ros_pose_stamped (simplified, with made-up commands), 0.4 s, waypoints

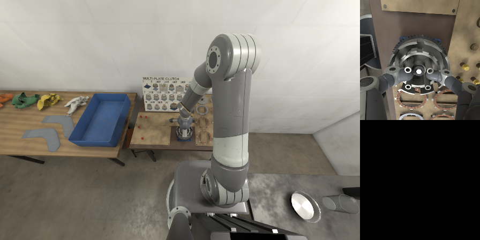R 441 137 74, 0 0 -100, 100 0 0, 23, tips 0 -24 157, 30 125 157, 0 22 160, -30 125 157. Camera 10 159 874, 55 1 -84, 3 -100 0
pose: {position: {x: 0.4407, y: 0.1367, z: 0.0737}, orientation: {x: 0.706, y: 0.708, z: -0.001, w: 0.002}}
gripper: {position: 0.0227}
thumb: {thumb_x: 0.0000, thumb_y: -0.0244, thumb_z: 0.1574}
index: {index_x: 0.0303, index_y: 0.1247, index_z: 0.1566}
middle: {middle_x: 0.0000, middle_y: 0.0216, middle_z: 0.1597}
ring: {ring_x: -0.0303, ring_y: 0.1248, ring_z: 0.1569}

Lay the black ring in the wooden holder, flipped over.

pose: {position: {x: 0.4403, y: 0.1366, z: 0.0726}, orientation: {x: 0.706, y: 0.708, z: 0.001, w: -0.002}}
gripper: {position: 0.0128}
thumb: {thumb_x: 0.0000, thumb_y: -0.0194, thumb_z: 0.1574}
index: {index_x: 0.0303, index_y: 0.1250, index_z: 0.1566}
middle: {middle_x: 0.0000, middle_y: 0.0161, middle_z: 0.1597}
ring: {ring_x: -0.0303, ring_y: 0.1247, ring_z: 0.1568}
